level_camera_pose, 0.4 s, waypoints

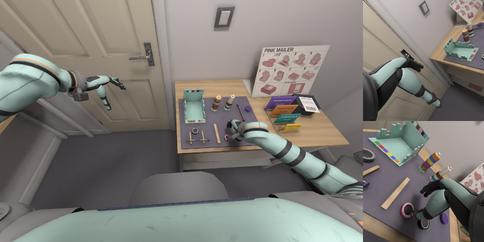R 258 564 293, 0 100 0, 4 0 100, 47, tips 13 9 104, 20 69 105, 5 70 105. L -243 335 318, 19 98 4, -30 10 -95, 81, tips 13 10 103, 18 -89 104, 3 -90 105. Base. Camera 1434, 0 84 54, 100 0 0
R564641323500600500504500600047t500500500i500500500m500500500 L439584330519598504470510405081t500500500i500500500m500500500 B500500500

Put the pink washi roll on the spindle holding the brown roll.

R564646320499600500503500600047
